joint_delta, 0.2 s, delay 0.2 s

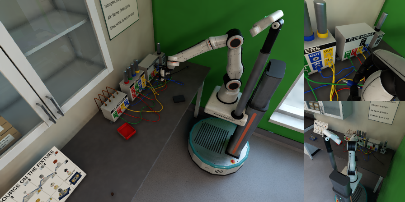R joints -24 6 114 -52 53 96, 608 161 1016, 17 28 -94, 57 -81 -14, 0, tips 25 54 153, 26 81 155, 9 65 89, -14 61 79, -32 60 72. Torso joints 507. Base. Camera -7 1182 2049, 39 -55 -73, -86 -51 -7

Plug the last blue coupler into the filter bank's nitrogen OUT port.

R417672315397750724500t505531481i507471480m500500500r499500499l501500500 B500500500
